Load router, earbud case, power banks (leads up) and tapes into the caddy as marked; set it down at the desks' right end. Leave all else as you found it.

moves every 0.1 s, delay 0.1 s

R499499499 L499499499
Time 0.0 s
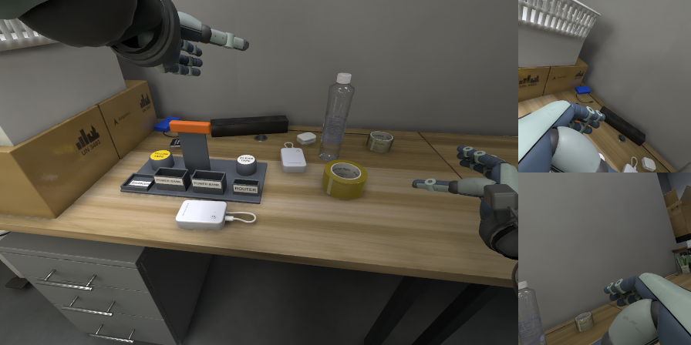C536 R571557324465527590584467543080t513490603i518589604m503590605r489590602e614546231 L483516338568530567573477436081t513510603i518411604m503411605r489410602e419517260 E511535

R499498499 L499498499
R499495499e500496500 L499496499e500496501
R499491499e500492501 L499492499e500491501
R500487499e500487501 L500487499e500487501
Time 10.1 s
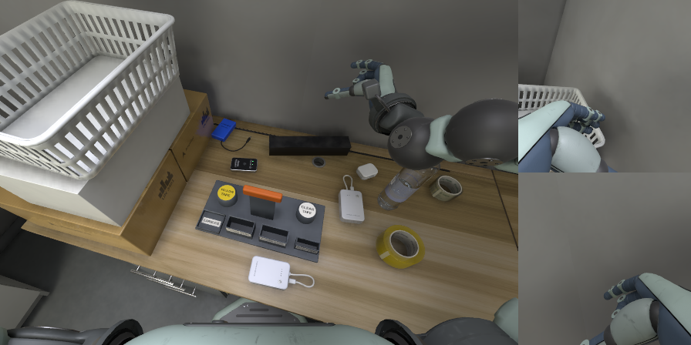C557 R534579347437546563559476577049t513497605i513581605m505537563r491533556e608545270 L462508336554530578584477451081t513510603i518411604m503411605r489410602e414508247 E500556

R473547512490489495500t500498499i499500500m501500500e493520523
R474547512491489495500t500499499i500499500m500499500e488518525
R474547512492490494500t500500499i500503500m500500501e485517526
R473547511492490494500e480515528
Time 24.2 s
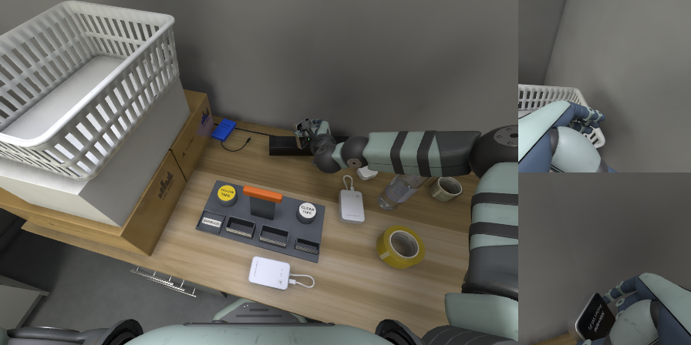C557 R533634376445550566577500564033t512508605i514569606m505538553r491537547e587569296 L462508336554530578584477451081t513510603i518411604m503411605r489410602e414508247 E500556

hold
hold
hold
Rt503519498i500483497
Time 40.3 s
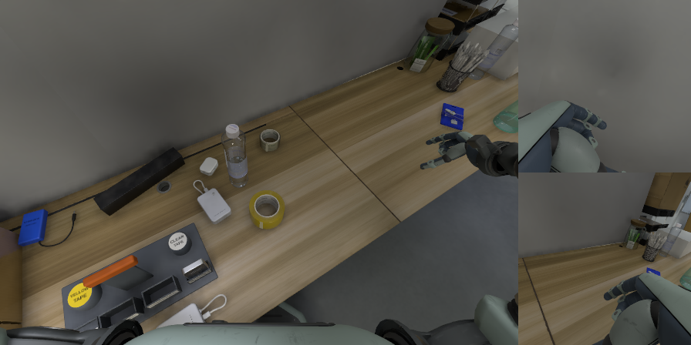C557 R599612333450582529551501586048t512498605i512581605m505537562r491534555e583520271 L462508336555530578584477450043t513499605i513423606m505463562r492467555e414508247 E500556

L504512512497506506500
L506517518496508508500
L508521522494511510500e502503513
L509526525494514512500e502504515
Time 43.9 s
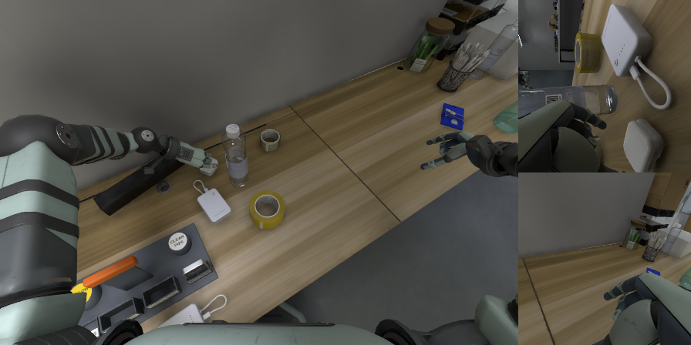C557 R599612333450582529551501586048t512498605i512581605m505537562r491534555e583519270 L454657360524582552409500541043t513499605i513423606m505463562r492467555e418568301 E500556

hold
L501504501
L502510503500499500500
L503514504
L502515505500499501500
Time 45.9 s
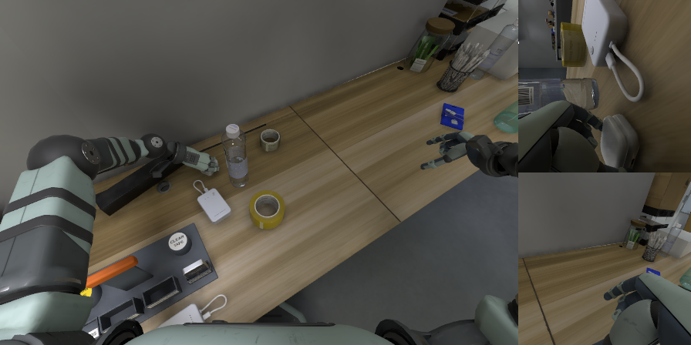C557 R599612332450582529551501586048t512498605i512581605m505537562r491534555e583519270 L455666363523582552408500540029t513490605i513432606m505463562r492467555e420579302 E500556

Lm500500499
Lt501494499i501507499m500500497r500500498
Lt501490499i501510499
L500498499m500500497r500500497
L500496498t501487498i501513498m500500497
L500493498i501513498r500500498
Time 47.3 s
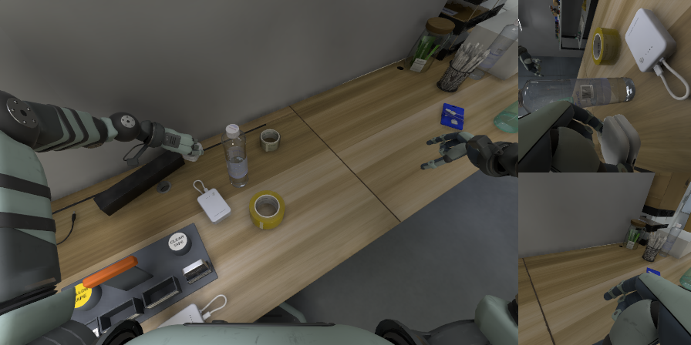C557 R599612332450582529551501586048t512498605i512581605m505537562r491534555e583519270 L443638359514582556403500525027t513488604i513434605m505463554r492466549e413549295 E500556

L455470483500481500500
L452477482499481500500
L451482481499482500500r500499499
L450487481500482500500
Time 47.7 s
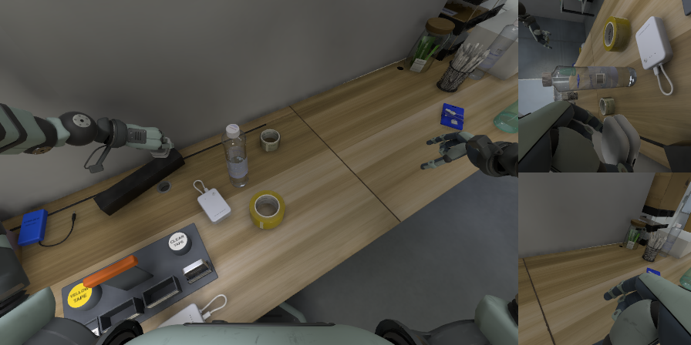C557 R599612333450582529551501586048t512498605i512581605m505537562r491534555e583520271 L424627352499582557400500498027t513488604i513434605m505462553r492465548e406536283 E500556

L449490481500482500500
L451492480500481500500
L453493480500481500500
L458495480500480500500
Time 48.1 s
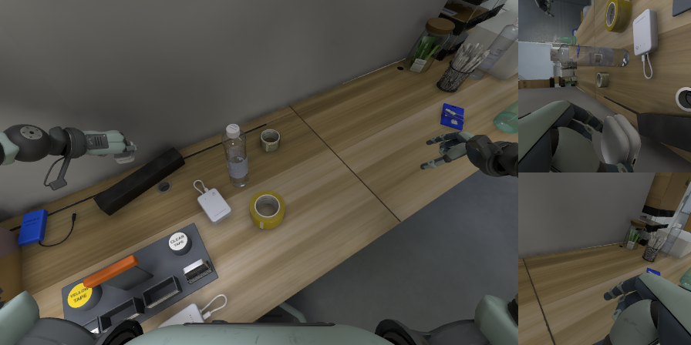C557 R599612333450582529551501586048t512498605i512581605m505537562r491534555e583520271 L403624344484582555404500472027t513488604i513434605m505462553r492465547e399531273 E500556

L463497481500480500500
L470499481500481500500
L475500483500483500500
L483500487500487500500
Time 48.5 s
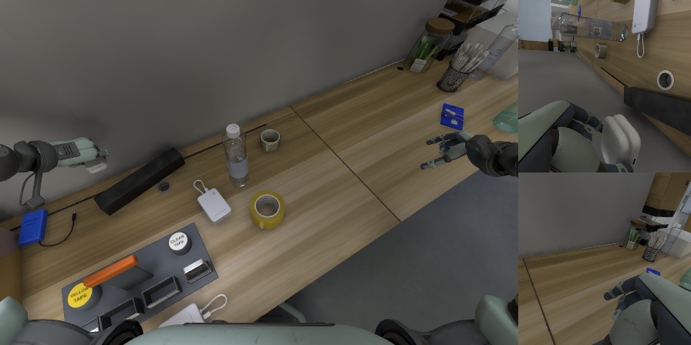C557 R599612333450582529551501586048t512498605i512581605m505537562r491534555e583520271 L389624337470582549415501447027t513488604i513434605m505462553r492465547e397528266 E500556

L489500491500491501500
L496500495
hold
L501499499500500500500
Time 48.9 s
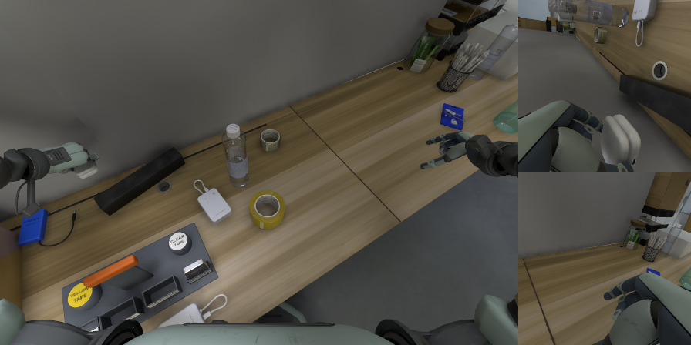C557 R599612333450582529551501586048t512498605i512581605m505537562r491534555e583520271 L386624334466582546420500440027t513488604i513434605m505462553r492465547e397527264 E500556

hold
L500499499 B500500501
B499495508
B497485521
B495473536
B493462550
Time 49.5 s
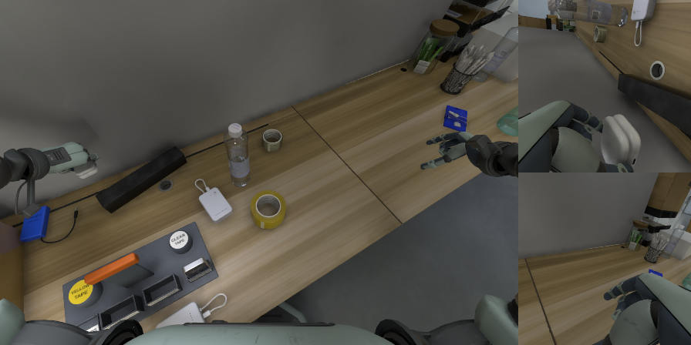C557 R599611333451582529551500586048t512498605i512581605m505537562r491534555e586520271 L386625334466582546420500440027t513488604i513434605m505462553r492465547e399527262 E500556

B492453561
B492447569
B492444574
B492444576
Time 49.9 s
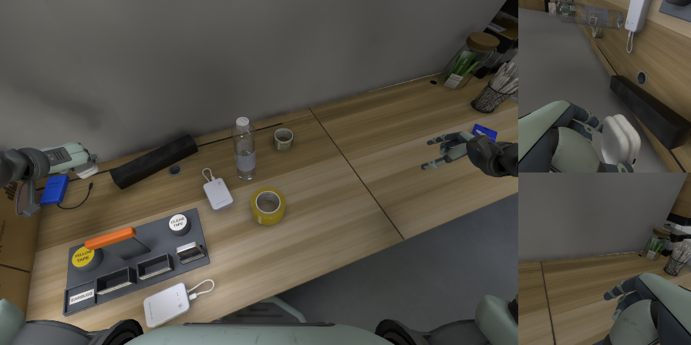C557 R599612333450582529551500586048t512498605i512581605m505537562r491534555e585520273 L386624335466582546420500440027t513488604i513434605m505462553r492465547e399527262 E500556

B492445575
B493448570
B493454562
B494463550
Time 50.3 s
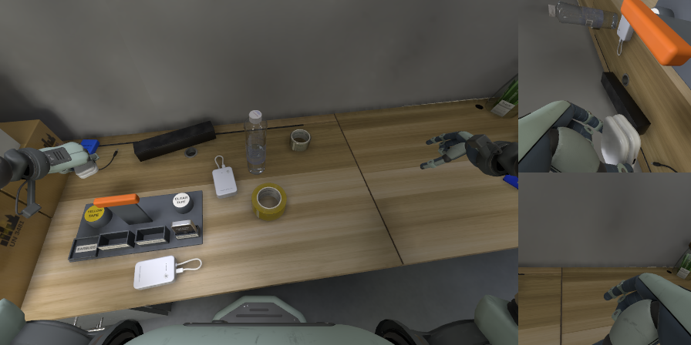C557 R599612333450582529551501586048t512498605i512581605m505537562r491534555e584520273 L386624335466582546420500440027t513488604i513434605m505462553r492465547e398527262 E500556

B495473537
B497484522
hold
hold
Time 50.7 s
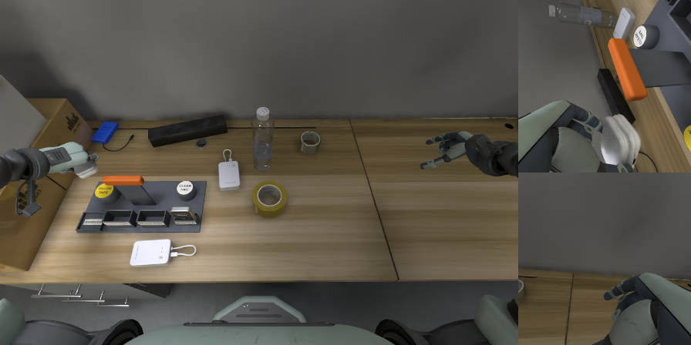C557 R598612333450582529551501586048t512498605i512581605m505537562r491534555e582520271 L385623335465582546420500440027t513488604i513434605m505462553r492465547e395528265 E500556

hold
hold
hold
hold
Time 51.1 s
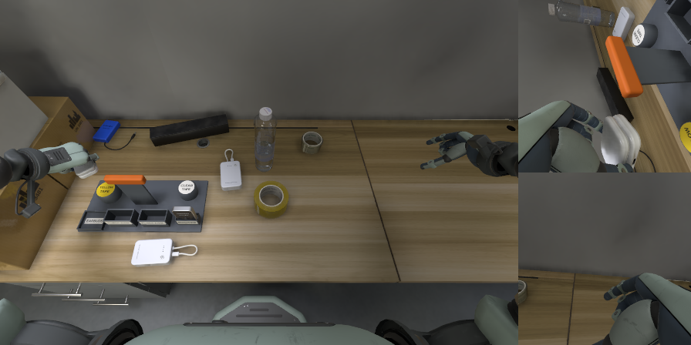C557 R599612333450582529551501586048t512498605i512581605m505537562r491534555e584520271 L386624334466582546420500440027t513488604i513434605m505462553r492465547e397527264 E500556

hold
hold
hold
L499502497500498500500
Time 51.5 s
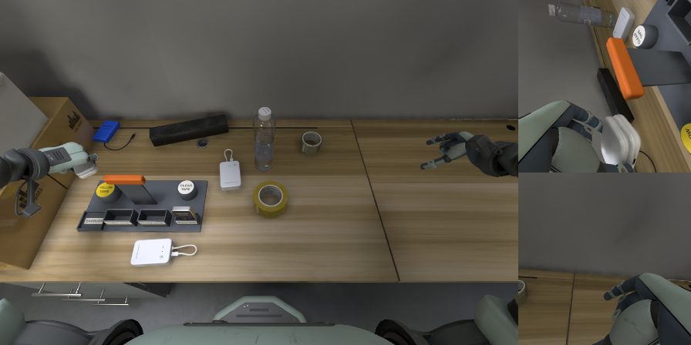C557 R599612333450582529551501586048t512498605i512581605m505537562r491534555e583520271 L386624334466582546420500440027t513488604i513434605m505462553r492465547e397527264 E500556

L498505494500495500500
L497509490500490500500
L496513488500486500500
L495515488500483501500
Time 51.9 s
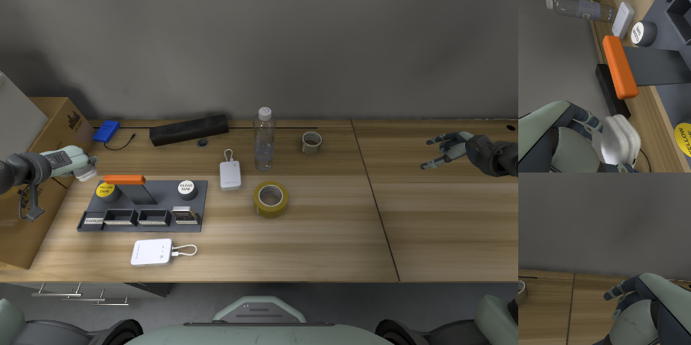C557 R599612333450582529551501586048t512498605i512581605m505537562r491534555e583520271 L384627332461582542426500433027t513488604i513434605m505462553r492465547e396528265 E500556

L495515488500482501500
L495514488500482501500
L495514487500483500500
L494515487500483500500
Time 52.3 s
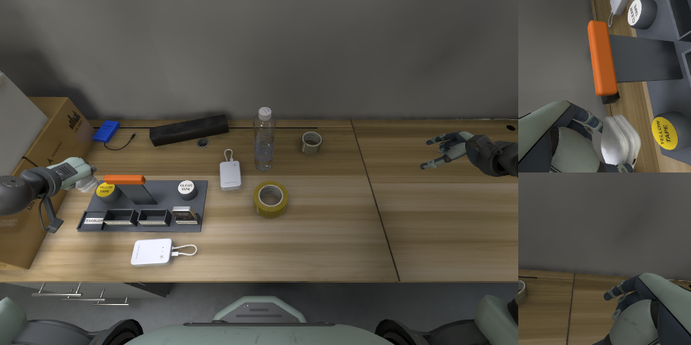C557 R599612333450582529551501586048t512498605i512581605m505537562r491534555e583520271 L382633327451581531446499416027t513488604i513434605m505462553r492465547e397529267 E500556

L493516486500482500500
L493518485500482501500
L492520485500482501500
L493522485499482500500t499487498r500499499e497515512
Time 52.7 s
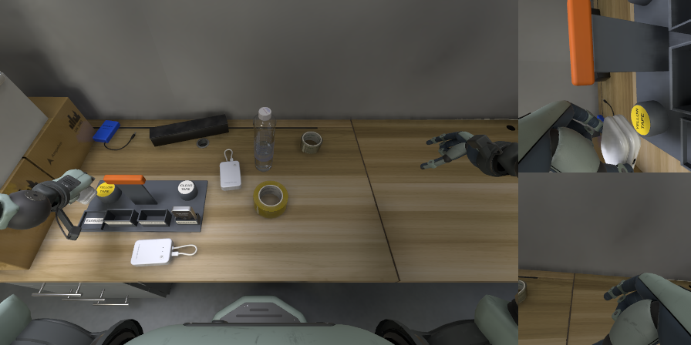C557 R599612333450582529551501586048t512498605i512581605m505537562r491534555e583520271 L379640321444581518468499405027t513488604i513434605m505462553r492465547e396533271 E500556

L493524486499482500500
L494526488500483500500
L495527491500485500500
L497523495500490500500
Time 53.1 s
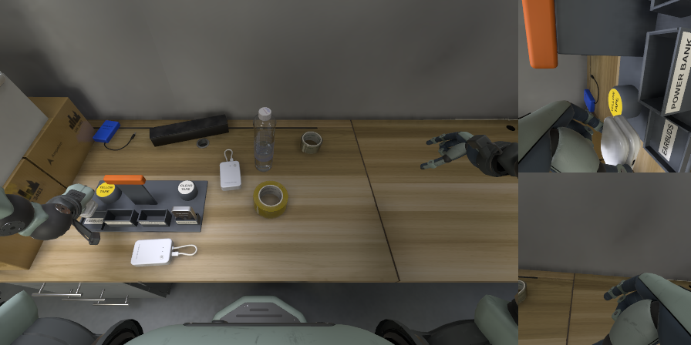C557 R599612333450582529551501586048t512498605i512581605m505537562r491534555e583520271 L376651315442581503493499400027t512488604i513434605m505462553r492464546e395542277 E500556

L499516497500495500500
L500508498500498500500t501488499
hold
hold
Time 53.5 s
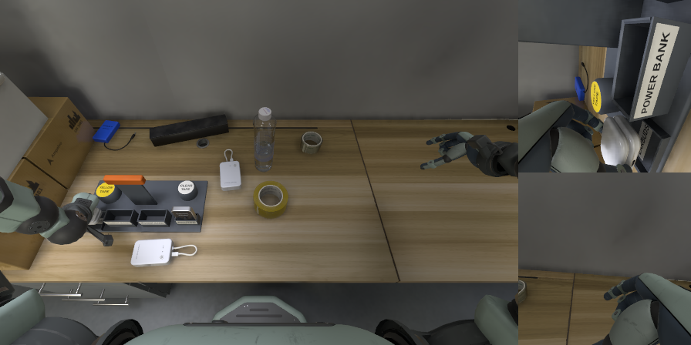C557 R599612333450582529551501586048t512498605i512581605m505537562r491534555e583520271 L375657314442581499500499400027t512488604i513434605m505462553r492464546e395546279 E500556

hold
hold
Lt502487498
hold
L501499500
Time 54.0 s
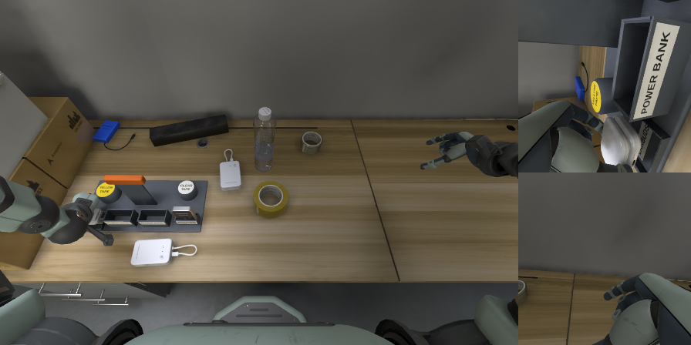C557 R599612333450582529551501586048t512498605i512581605m505537562r491534555e583520271 L375657314442581499500499400027t513488605i513434605m505462553r492464546e394546279 E500556

hold
hold
hold
L498501499500498501500
L496503498500497501500
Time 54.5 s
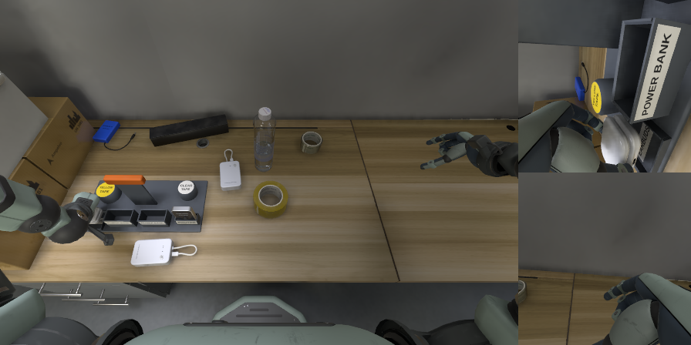C557 R599612333450582529551501586048t512498605i512581605m505537562r491534555e583520271 L375657315442581499500498400027t513488604i513434605m505462553r492464546e395546280 E500556

L497505498
L499506498e496509500
L500508499
L500509499
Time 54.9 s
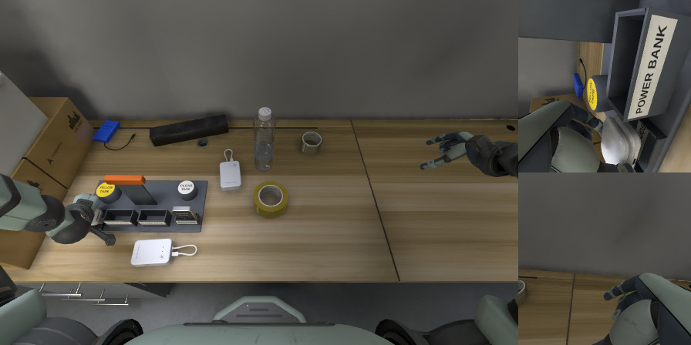C557 R599612333450582529551501586048t512498605i512581605m505537562r491534555e583520271 L374660314441581497502498400027t513488604i513434605m505462553r492464546e393549280 E500556

L500508499
L500506499
L500503499
hold
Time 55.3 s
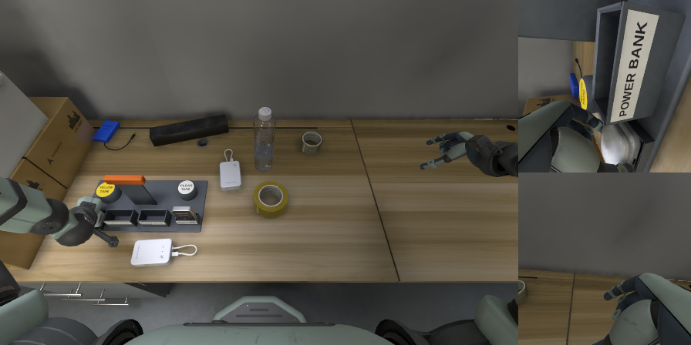C557 R599612333450582529551501586048t512498605i512581605m505537562r491534555e583520271 L374663314441581497502498400027t513488604i513434605m505462553r492464546e393552281 E500556

hold
hold
Lt501494499i501507499
L500499499t500501500i500501500
L500498499i500499500
